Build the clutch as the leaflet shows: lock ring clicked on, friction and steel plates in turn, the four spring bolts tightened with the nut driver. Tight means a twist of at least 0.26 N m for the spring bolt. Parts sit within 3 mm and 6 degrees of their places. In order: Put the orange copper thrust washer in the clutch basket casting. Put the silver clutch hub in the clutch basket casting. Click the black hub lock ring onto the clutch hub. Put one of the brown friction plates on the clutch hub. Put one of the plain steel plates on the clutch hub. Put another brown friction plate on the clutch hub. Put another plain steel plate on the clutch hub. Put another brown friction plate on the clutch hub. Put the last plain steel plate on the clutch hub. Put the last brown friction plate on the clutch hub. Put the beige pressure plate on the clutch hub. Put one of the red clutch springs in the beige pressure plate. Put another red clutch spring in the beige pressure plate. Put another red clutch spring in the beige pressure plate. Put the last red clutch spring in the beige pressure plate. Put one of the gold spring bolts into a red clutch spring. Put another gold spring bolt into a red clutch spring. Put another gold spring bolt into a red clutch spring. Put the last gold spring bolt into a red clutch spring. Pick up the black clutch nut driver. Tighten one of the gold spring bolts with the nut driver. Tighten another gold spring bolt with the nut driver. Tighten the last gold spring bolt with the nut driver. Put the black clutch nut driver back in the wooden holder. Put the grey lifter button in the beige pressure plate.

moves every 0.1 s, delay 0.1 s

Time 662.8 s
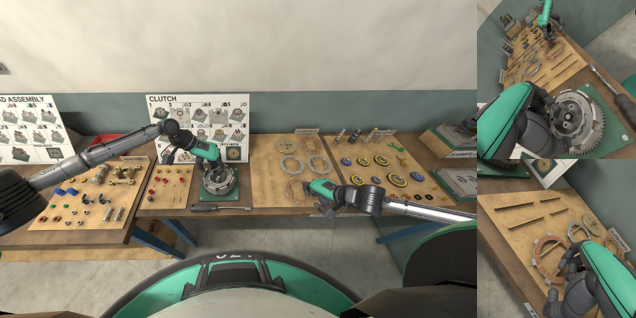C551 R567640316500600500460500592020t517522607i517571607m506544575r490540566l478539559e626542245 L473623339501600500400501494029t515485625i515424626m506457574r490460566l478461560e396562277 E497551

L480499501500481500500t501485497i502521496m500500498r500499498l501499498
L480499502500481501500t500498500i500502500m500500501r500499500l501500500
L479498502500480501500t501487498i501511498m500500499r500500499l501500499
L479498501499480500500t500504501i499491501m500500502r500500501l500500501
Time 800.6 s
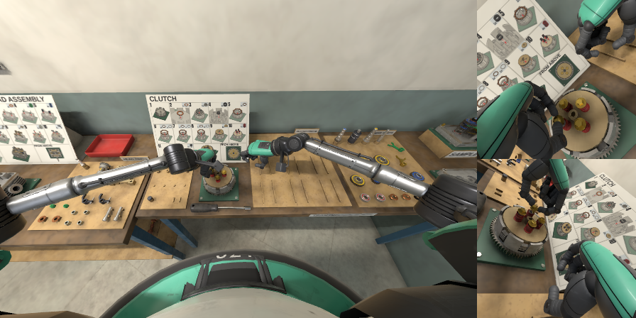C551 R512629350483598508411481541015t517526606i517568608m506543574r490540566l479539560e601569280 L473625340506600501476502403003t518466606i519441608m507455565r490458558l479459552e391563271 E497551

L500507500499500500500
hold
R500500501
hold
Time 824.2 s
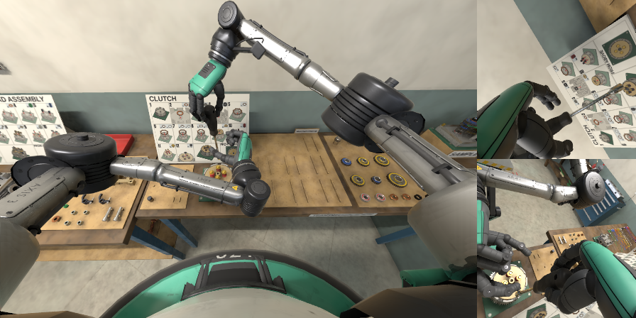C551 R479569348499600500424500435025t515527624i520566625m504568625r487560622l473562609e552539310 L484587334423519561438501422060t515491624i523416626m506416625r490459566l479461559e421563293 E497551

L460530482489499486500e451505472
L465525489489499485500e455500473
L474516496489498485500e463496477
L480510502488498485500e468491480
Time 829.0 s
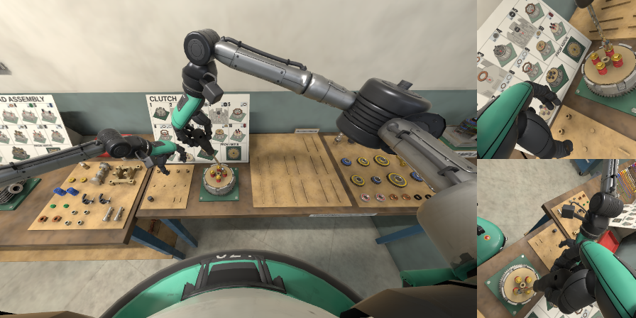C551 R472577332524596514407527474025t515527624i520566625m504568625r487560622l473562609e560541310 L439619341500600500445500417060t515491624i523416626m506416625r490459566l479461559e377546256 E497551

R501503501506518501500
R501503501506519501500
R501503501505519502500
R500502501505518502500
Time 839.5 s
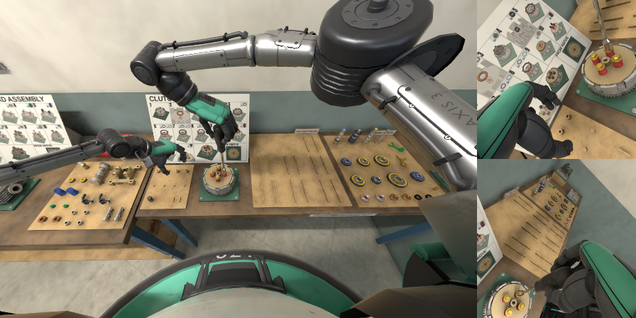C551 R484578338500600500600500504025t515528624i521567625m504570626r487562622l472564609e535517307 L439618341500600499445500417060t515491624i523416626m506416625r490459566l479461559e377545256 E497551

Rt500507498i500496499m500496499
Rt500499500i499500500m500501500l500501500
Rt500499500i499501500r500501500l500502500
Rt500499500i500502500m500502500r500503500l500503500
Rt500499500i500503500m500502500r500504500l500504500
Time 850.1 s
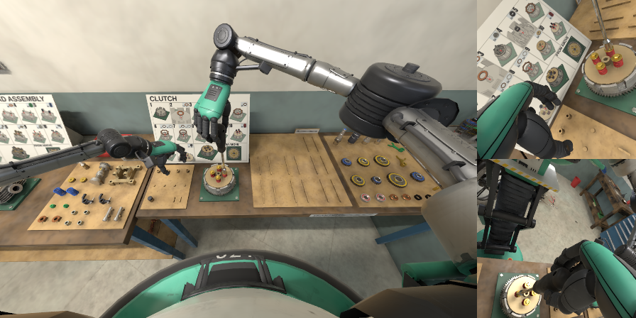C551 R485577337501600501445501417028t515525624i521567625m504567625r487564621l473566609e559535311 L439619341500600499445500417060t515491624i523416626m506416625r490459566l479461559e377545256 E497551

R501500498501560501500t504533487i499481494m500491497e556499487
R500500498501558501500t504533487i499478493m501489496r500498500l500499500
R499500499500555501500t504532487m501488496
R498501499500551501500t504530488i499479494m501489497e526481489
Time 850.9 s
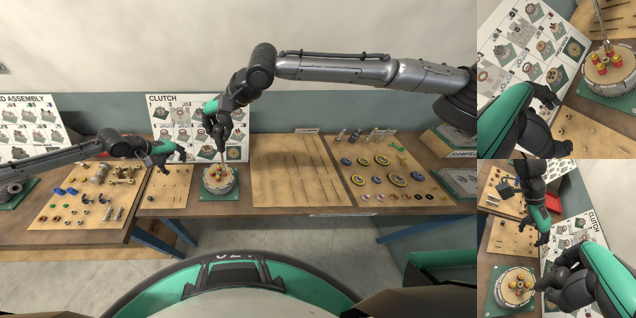C551 R484577336500600500416500554026t515528624i521568626m503568625r487562621l473564609e588526303 L439618341500600500445500417060t515491624i523416626m506416625r490459566l479461559e376545256 E497551

R498501501500553499500t502516496i500488497m501494498
R498501501501559499500t502515496i500489497e459492515
R499501501501561499500t501515496m500495498
R499500502501561498500e444497513
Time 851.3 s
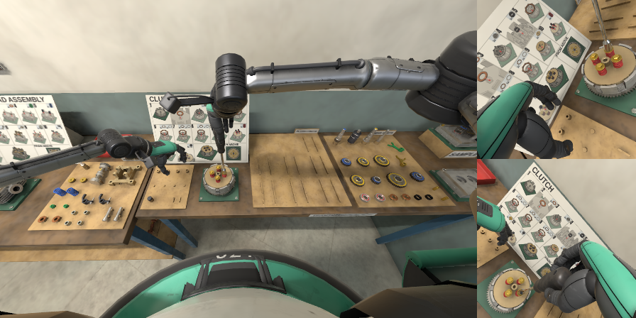C551 R484578337499600499480501598026t515526624i522567625m504568625r487562621l473564609e578525307 L439619341500600499445500417060t515491624i523416626m506416625r490459566l479461559e376546256 E497551

R499500501501561498500t502519494i499488497m500494498e442497509
R499500501501561498500t503522493i499487496e442482502
R500500501500561498500m501493498e442469495
R501499501500561498500t503525492i499484496m501491498r500499500l500498500e448481493
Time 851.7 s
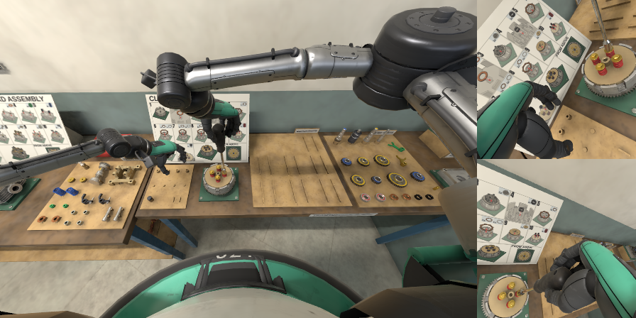C551 R483577337499600500563501578026t515527624i522567625m504568625r487562621l473564609e555520310 L439618341500600499445500417060t515491624i523416626m506416625r490459566l479461559e377545256 E497551

R500498500501561499500e458500494
R501499500501555499500t504526491i499483495m500491497e466504494
R501499500500533499500t504524492i498485495
Rt503521494i498487496m500492497
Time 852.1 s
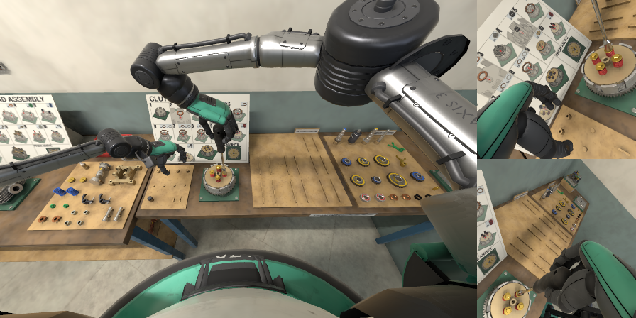C551 R484578338500600500600500507026t515527624i522567626m504568626r487561621l472563609e537517307 L439619341500600499445500417060t515491624i523416626m506416625r490459566l479461559e377546256 E497551

Rt503518495i499488497m501493498
R500499500500500500500t502511497i500491498m501495498
R500499500i500492498m501496498
Rt501510498i499492498
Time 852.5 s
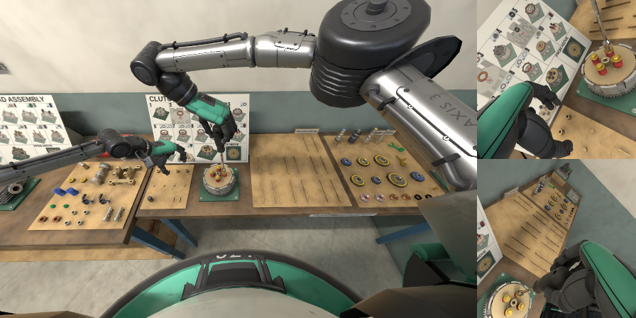C551 R484578338500600500600500503027t516526624i522567626m504567625r487561621l472563609e535517307 L439618341500600500445500417060t515491624i523416626m506416625r490459566l479461559e377546256 E497551

Rm500496499
R502499499t501515496i499490497m500495498
R504499497t501512497i499493498m500496499
Rt500503500i500498500m500499500e502496500
Rt500499500i500501500m500501500r500501500l500501500
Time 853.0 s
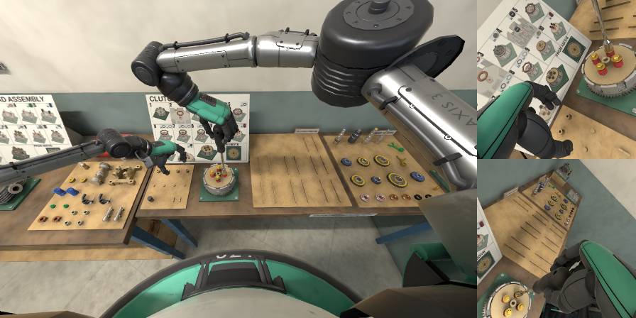C551 R484578337500600500600500503027t516526624i521567626m504567625r487561621l472563609e536517307 L439619341500600499445500417060t515491624i523416626m506416625r490459566l479461559e377546256 E497551

Rt500498500i500501500m500501500r500502500l500502500
Rt500498500i500502500m500502500r500503500l500503500
Rt500498500i500503500m500503500r500503500l500503500
Rt501497500i500503500m500504500r500503500l500503500
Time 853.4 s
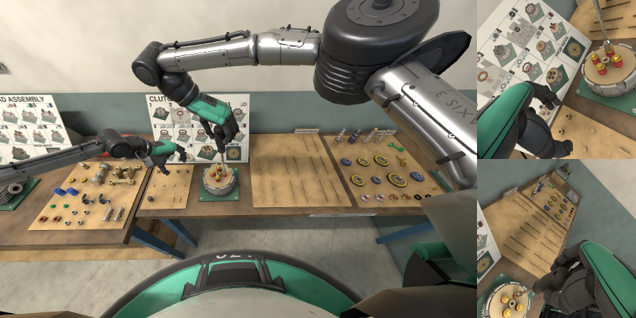C551 R485578337500600500600500503031t515523625i521569626m504569626r487563621l472564609e536516307 L439619341500600499445500417060t515491624i523416626m506416625r490459566l479461559e377546256 E497551

Rt500498500i500503500m500502500r500506500l500506500
Ri500501500r500508500l500508500
hold
R500500500500494500500t500499500i500502500m500502500r500505500l500506500
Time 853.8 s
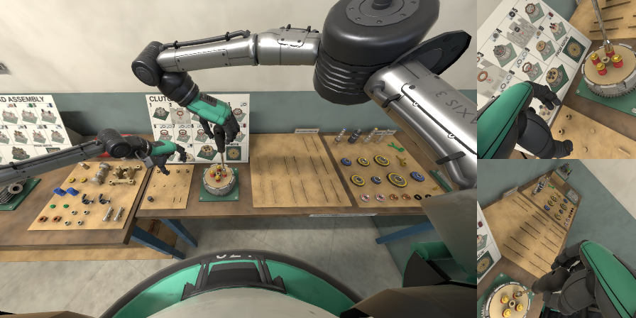C551 R485578337500600500600500503036t516521625i521572626m504572626r487569621l472571609e536516307 L439619341500600499445500417060t515491624i523416626m506416625r490459566l479461559e377546256 E497551

R500500501500473500500t500495500i500505500m500505500r500506500l500507500e515502504
R501500501499452501500e526485502
R501500501499442501500r500504500
R501499500500440500500
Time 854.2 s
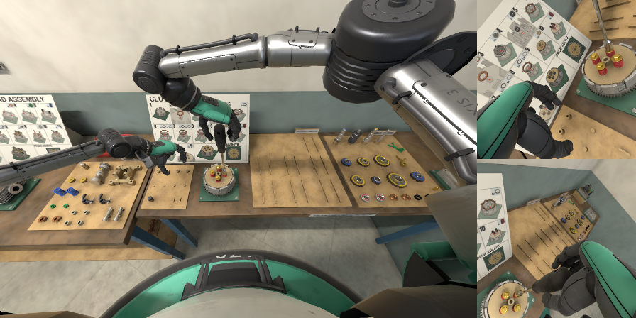C551 R485578338500600500587501549045t515517625i521577626m504576626r487577621l472579609e546511307 L439619341500600499445500417060t515491624i523416626m506416625r490459566l479461559e377546256 E497551

R500499499500440500500
R500500500499440500500
R500501500499440501500e553500494
R499500500499441501500
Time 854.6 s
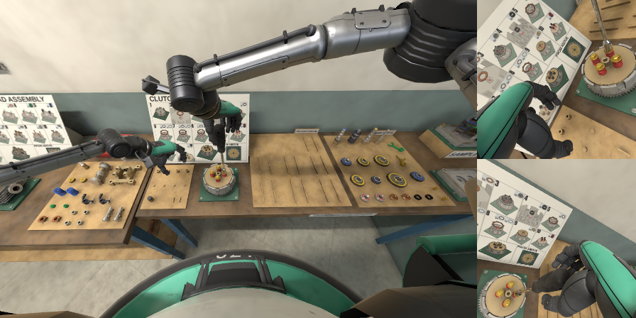C551 R484578338500600500527500596046t515516625i521577626m504577626r487578621l472580609e561509307 L439618341500600500445500417060t515491624i523416626m506416625r490459566l479461559e377546256 E497551

R500500499499442501500e549508489
R500500499499443501500
R500500499499449502500
R500499500499455502500e521511494
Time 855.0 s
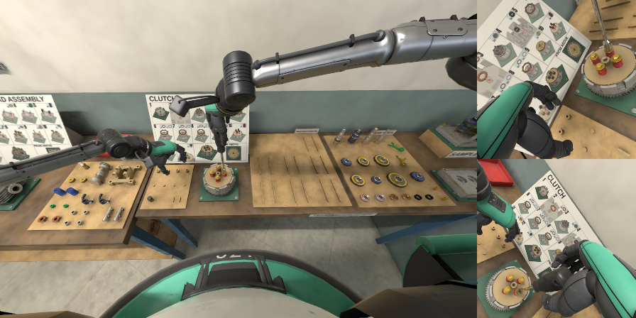C551 R484578337502600500444501583046t515516625i521577626m504577626r487578621l472580609e580511303 L439618341500600499445500417060t515491624i523416626m506416625r490459566l479461559e376546256 E497551

R501500500499459501500
R500499501499459501500
R499500500499459501500e499538507
R500500500499456501500e492552509
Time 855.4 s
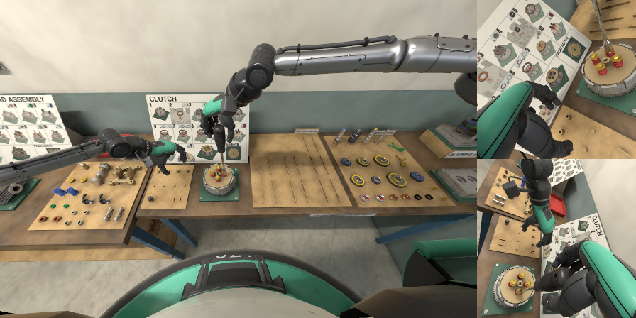C551 R484578337501600501406501534046t515516625i521577626m504577626r487578621l472580609e586518302 L439619341500600500445500417060t515491624i523416626m506416625r490459566l479461559e377546256 E497551

R501501500498449500500e476548512
R501501500498443500500
R500498501499440501500
R500500500499439500500t500506500i500494500m500495500r500496500l500496500
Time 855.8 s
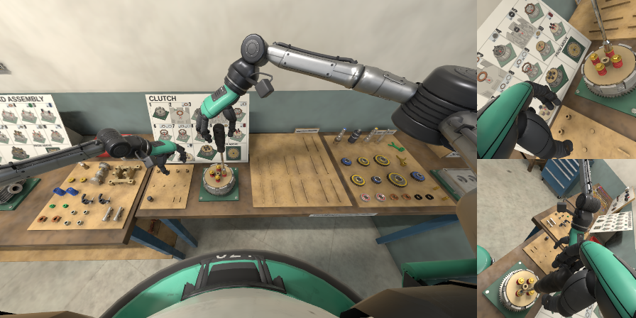C551 R484577337501600501407501463046t515516625i521577626m504577626r487578621l472580609e577535307 L439618341500600500445500417060t515491624i523416626m506416625r490459566l479461559e376545256 E497551

R500499500499439500500t500508499i500495499m500497499r500495500l500495500e439493509
R500498501499447500500t500502500i500498500l500497500
R500498501499469499500t500504500i500495500m500495500r500496500l500496500
Rt500503500r500495500l500495500
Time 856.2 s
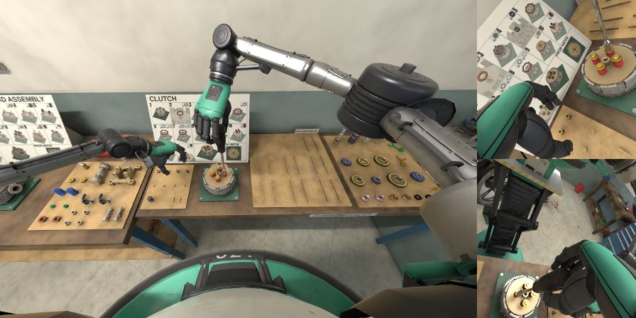C551 R485578337498600500467500406036t515522624i521573625m504574625r487574621l472576609e555535311 L439619341500600499445500417060t515491624i523416626m506416625r490459566l479461559e377546256 E497551

Ri500494500
Rt500504500i500495500m500494500r500495500l500495500
Rt499504500r500496500l500496500
hold
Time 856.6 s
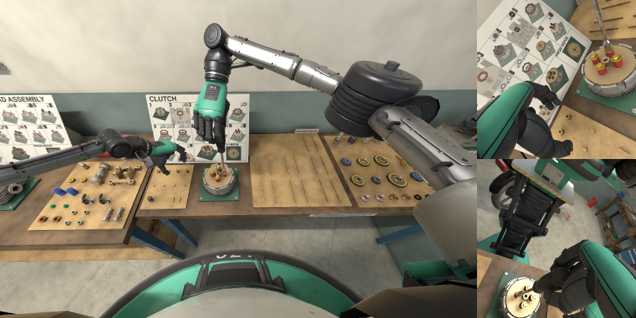C551 R485577337500600499476499403028t516525624i521567626m504568626r487568621l472571609e551534311 L439619341500600499445500417060t515491624i523416626m506416625r490459566l479461559e376546256 E497551

Rt501511497i499493498m500497498r500494500l500494500
R500500499501507500500t502523493i499487496m500494497
R501500499501529500500t503525492i499487496
R501500499500550500500t502522493i499487496m500492497r500498500l500498500e553506496
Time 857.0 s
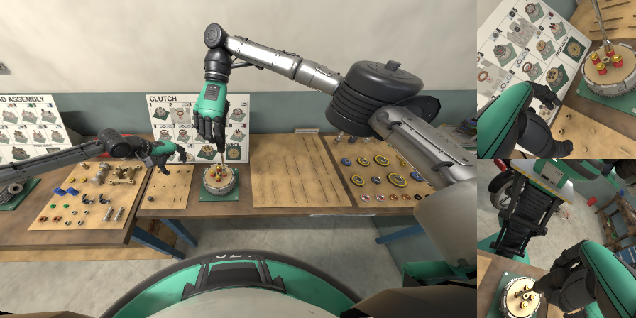C551 R485577337500600500472500404024t515527624i521565626m504567625r487562621l472564609e552534311 L439619341500600499445500417060t515491624i523416626m506416625r490459566l479461559e377546256 E497551

R502501499500559500500t502519494r500498500l500498500
R501501498500560500500t502517495i500488497m501493498
R499501498500558500500t501516495i500489497e551493485
R498501498500556501500t501514497i500491498m501494499
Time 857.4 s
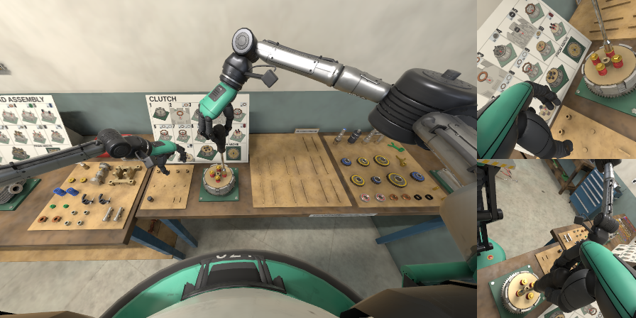C551 R485577337501600500412501452023t515527624i521565626m503567625r487560621l472562609e574536308 L439619341500600499445500417060t515491624i523416626m506416625r490459566l479461559e376546256 E497551

R499501499501552501500t501512497i499492498m500495499
R500501499501549500500t501511497i499493498
R500501500500547500500t501508498i500495499m500497499
R499501500501547500500t501507499i500496499
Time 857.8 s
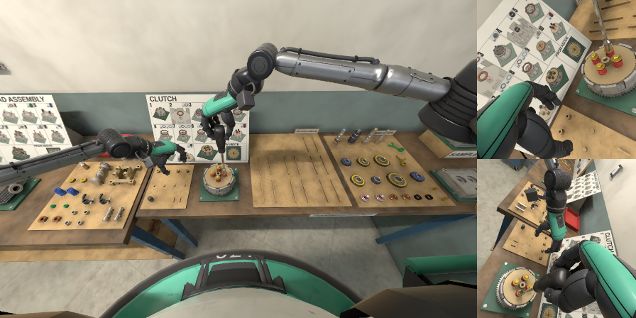C551 R484577337501600500404501526024t515526624i521564626m504566625r487559621l472561609e587529303 L439619341500600499445500417060t515491624i523416626m506416625r490459566l479461559e377546256 E497551

R499501500501547499500t501506499
R498501501501552499500
R498501502501557499500i500497499m500498499
R498501502501560499500
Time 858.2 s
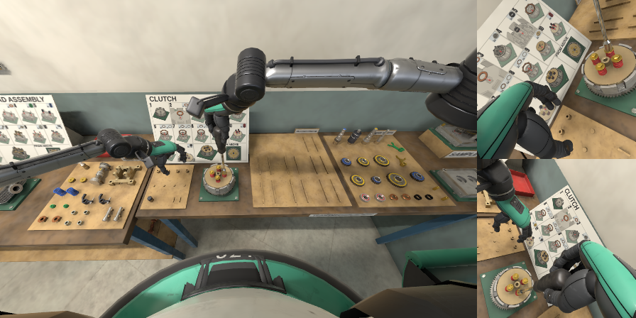C551 R484577337500600499444501583025t515525625i521564626m504566625r487559621l472561609e583524305 L439619341500600499445500417060t515491624i523416626m506416625r490459566l479461559e376546256 E497551

R499501502501561499500e445497514
R499500501501561499500t501509498i499496499m500497500
R499500501501561498500t501512497i499494498m500496499e443486504
R500501500500561498500t502513497e441471497
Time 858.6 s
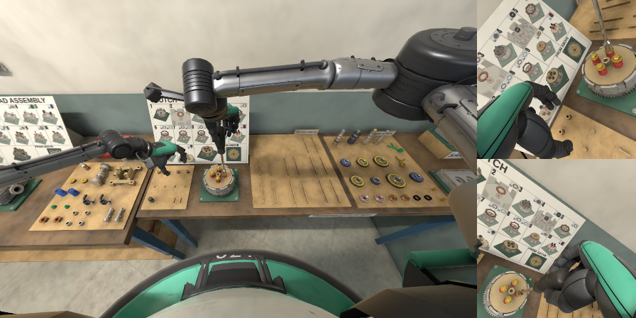C551 R484579338498600499528501596025t515526624i521565625m504567625r487559621l472561609e563525310 L439620341500600500445500417060t515491624i523416626m506416625r490459566l479461559e377546257 E497551

R501499501501561498500t502512497e445475493
R500498501501561498500t502513497i500493499
R500499501500559499500t501516496i500491498m500495499e461502493
R501499500500540500500t501515496
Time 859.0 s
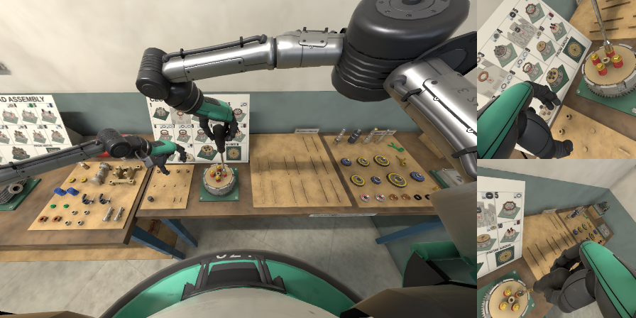C551 R484578338499600501592500539024t515527624i521565625m504567625r487559621l472561609e542517308 L439619341500600500445500417060t515491624i523416626m506416625r490459566l479461559e377546256 E497551

R501498500500517500500t501514497r500499500l500499500
Rt501511497i499492498
Rt501507499i499494499m501496499
Rt501505499i500496499m501497499
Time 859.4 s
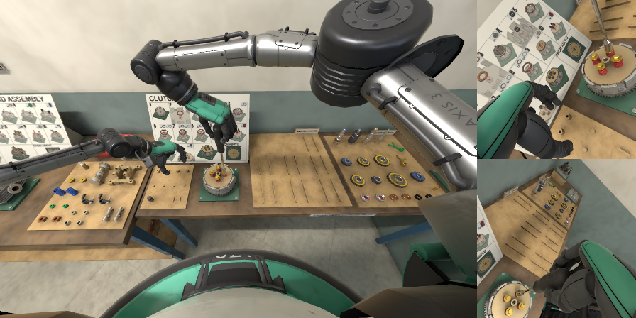C551 R484578338500600500600500503024t515527624i521565626m503567626r487559621l472561609e535517307 L439618341500600499445500417060t515491624i523416626m506416625r490459566l479461559e377545256 E497551

R501499498t501504499i500496499
R504500497i500497499m500498499e504494500
R504500497t500502500i500499500m500499500e503494500
R502499498t500501500i500501500m500501500e502498500
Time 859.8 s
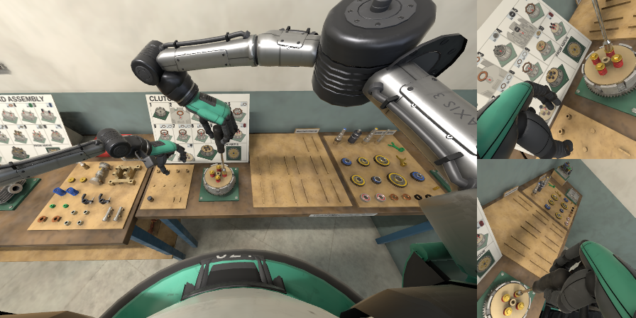C551 R485578337500600500600500503025t515525625i521565626m504566626r487558621l472560609e536516307 L439618341500600499445500417060t515491624i523416626m506416625r490459566l479461559e377545256 E497551

Rt500499500i500501500m500501500r500501500l500501500
Rt500499500i499502500m500502500r500503500l500503500
Rt500498500i499503500m500503500r500504500l500504500
Rt500496500i500505500m500505500r500506500l500506500
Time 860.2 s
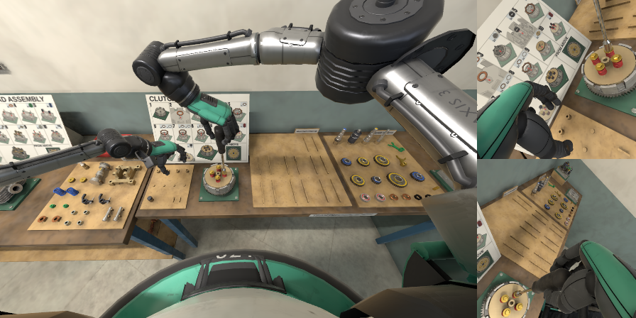C551 R485578337499600500600501503028t515524625i521566626m504568626r487559621l472561609e537516307 L439618341500600499445500417060t515491624i523416626m506416625r490459566l479461559e377546256 E497551

Ri500506500r500511500l500510500
Rt500498500i500504500r500510500l500510500
Rm500500499
R500500500500498499500t500501499i500500499
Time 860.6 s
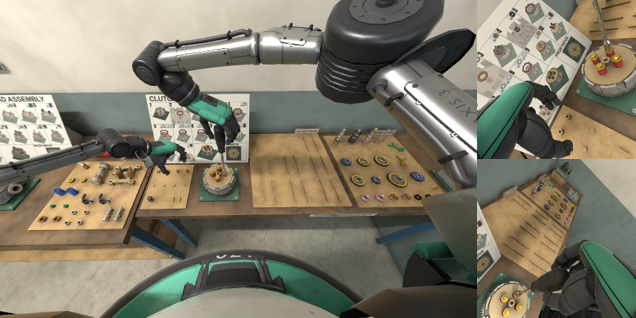C551 R485578337499600500600501503037t515521625i521572626m504573626r487570621l472571609e537516307 L439618341500600499445500417060t515491624i523416626m506416625r490459566l479461559e377546256 E497551

R500500501500480500500t500495500i500505500m500505500r500506500l500506500e510502503
R500500502500457500500t500495500i500505500m500505500
R501500502500444500500e533485502
R501500501500440500500
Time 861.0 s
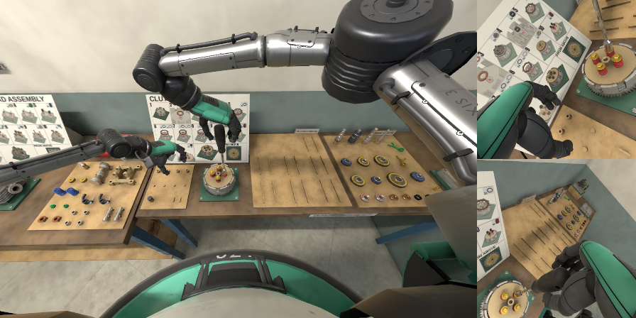C551 R485578337500600500594500533043t515518624i521576626m504576626r487576621l472578609e542515308 L439619341500600499445500417060t515491624i523416626m506416625r490459566l479461559e377546256 E497551

R500500500499440500500e544484498
R500500500499440500500
R499500500499440501500e552493493
R499500499499440501500
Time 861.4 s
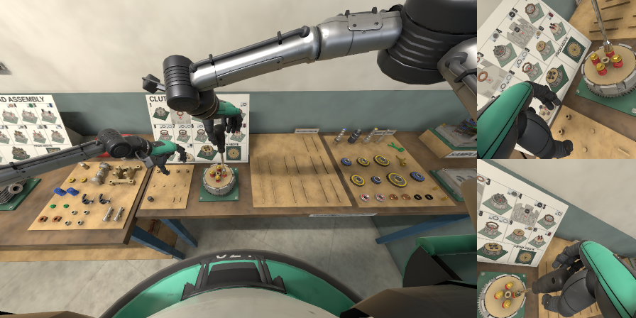C551 R484578338501600500534500594046t515516625i521577626m504577625r487578621l472579609e559509308 L439619341500600500445500417060t515491624i523416626m506416625r490459566l479461559e377546256 E497551

R499500499499441501500
R500500499499442501500e545511489
R500500499499448501500
R500499500499454502500
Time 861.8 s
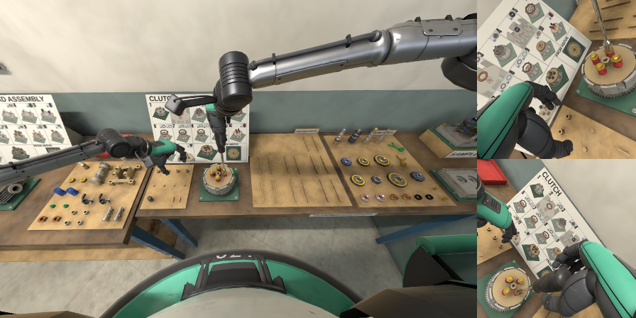C551 R484578337501600500449501586046t515516625i521577626m504577625r487578621l472579609e579511304 L439618341500600499445500417060t515491624i523416626m506416625r490459566l479461559e376545256 E497551

R500499500499458502500
R500500500499459501500
R500500500499459501500e501531505
R500500500498458501500e494545508
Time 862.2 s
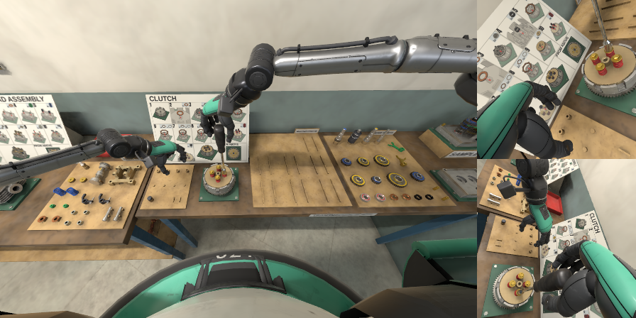C551 R484577337501600501407501538046t515516625i521577626m504577625r487578621l472579609e586518302 L439618341500600500445500417060t515491624i523416626m506416625r490459566l479461559e377545256 E497551

R501500500498451501500e481549511
R501501500498444500500
R500499501499440500500
R500499500499439500500t500504500i500497500m500498500r500498500l501498500
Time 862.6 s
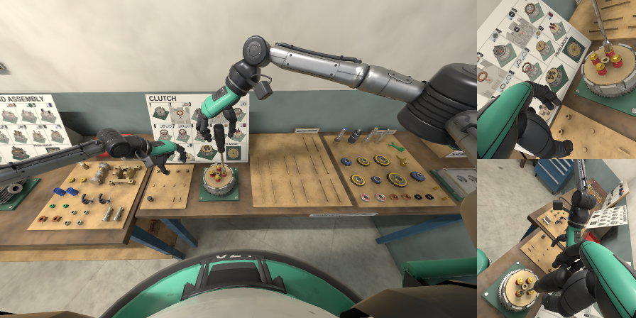C551 R485577337501600500405501469046t515516625i521577626m504577625r487578621l472579609e579534306 L439618341500600499445500417060t515491624i523416626m506416625r490459566l479461559e376545256 E497551

R500499500499439500500t500505500i500498500m500499500r500495500l501495500e440497510
R500499501499442500500t501514498i500493499m500496499r500494500l500494500
R500498501499462499500t500504500i500495500m500496500r500497500l500497500
R500499499499485499500t500504500i500494500m500491500r500495500l500495500
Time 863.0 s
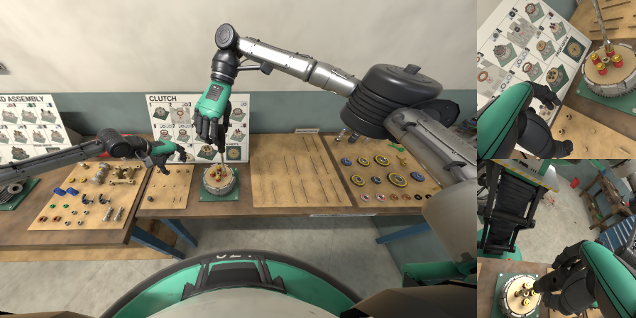C551 R485577337499600500463500407038t515522624i521574626m504576625r487573621l473575609e556535311 L439618341500600499445500417060t515491624i523416626m506416625r490459566l479461559e377545256 E497551

R501499499500497499500t499501500i500495500m500496500r500495500l500495500
R502499500501502499500t500503500i500494500m500495500
R501500500501521499500t500507498i500496499m500499499r500495500l500495500e522499500
R500501499500542499500t502520494i500490497m500495498r500496500
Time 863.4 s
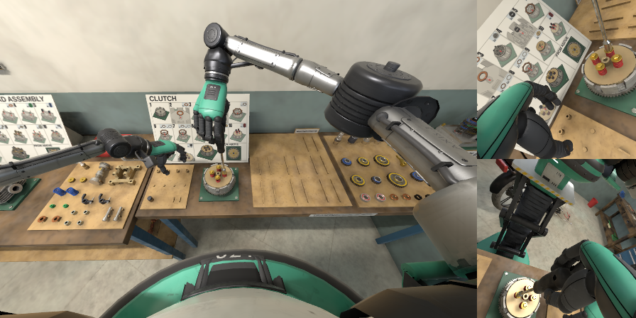C551 R485577337500600500475500403029t515525624i521568626m504570625r487568621l472570609e551534311 L439618341500600499445500417060t515491624i523416626m506416625r490459566l479461559e376545256 E497551

R500501499500553500500t504533487i500484494m500492497
R500500498500556500500t504534487i499482494m500490497e556502490
R501500498500557500500i499481494m501489497r500499500l500499500
R500500499501556501500r500499500
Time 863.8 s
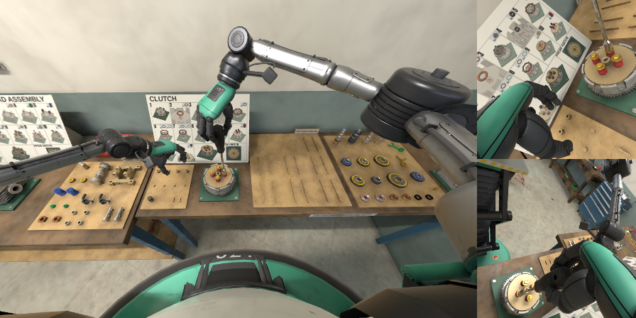C551 R485578337501600500419501441025t515528623i522567625m504570625r487564621l472566609e571536309 L439619341500600499445500417060t515491624i523416626m506416625r490459566l479461559e377546256 E497551

R499501499501553501500m501488496l500499500
R498501499500550500500t504529488i499482494m500489496e526481489
R499501499500548500500t504526490i499483495m500489497
R499501500501547500500t504525491i499484495m500490497
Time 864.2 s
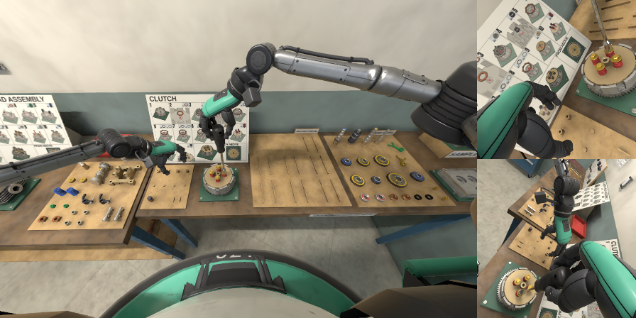C551 R484577337501600500401501515025t515529624i522567625m504570625r487563621l472565609e586530304 L439618341500600500445500417060t515491624i523416626m506416625r490459566l479461559e376545256 E497551

R499501500501547500500t503523492e496490501 Le500500499
R499501500501549500500i498485495m501491497
R499501501501552499500t503521493i498486496
R499501502501555499500e463493514
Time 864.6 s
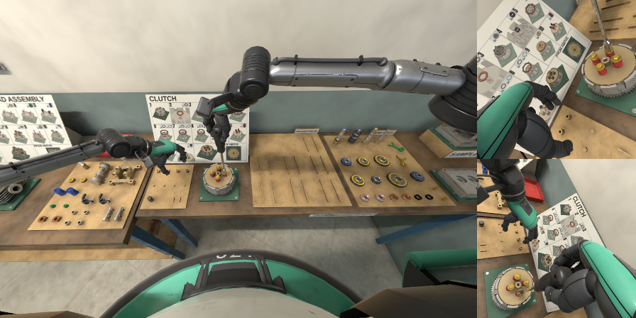C551 R484577337500600500433500574025t515529624i522568625m503570625r487563621l472565609e585525304 L439618341500600500445500417060t515491624i523416626m506416625r490459566l479461559e376546256 E497551

R498500501501556499500
R498500501501556499500e449494512
R499500501501556499500t502523492i500485496 Le500497502
R500500501500556498500e445493505
